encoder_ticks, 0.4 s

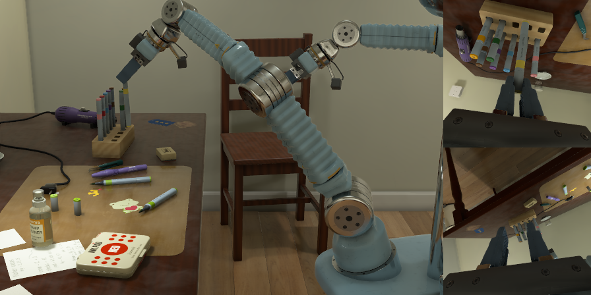R joints -78 26 -17 82 10 41 1, 312 304 180, 24 74 -63, -85 47 23, 34. L joints 65 15 55 51 -60 77 38, 442 678 207, 30 61 -73, -92 40 -4, 15. Torso joints 255. Camera -1251 888 555, 92 -26 -31, -27 -96 0
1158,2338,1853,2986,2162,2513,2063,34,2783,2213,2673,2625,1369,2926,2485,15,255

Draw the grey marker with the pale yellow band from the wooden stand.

1291,2422,2032,2964,2267,2345,1808,34,3099,2033,2648,2737,1875,2845,2267,0,255
